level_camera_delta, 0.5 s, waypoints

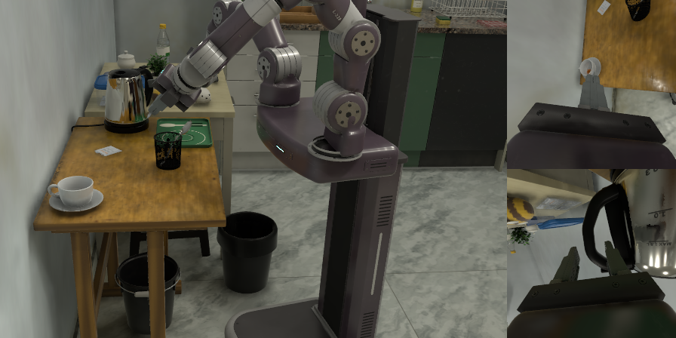R -327 619 2102, -84 26 48, -50 0 -87, 48. L -211 456 1335, -58 66 47, 76 65 2, 0. Base. Camera 1512, 2 41 91, 100 -4 0

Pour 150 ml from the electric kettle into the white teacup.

R461517525500499500500 L500500500500500500500 B500500500
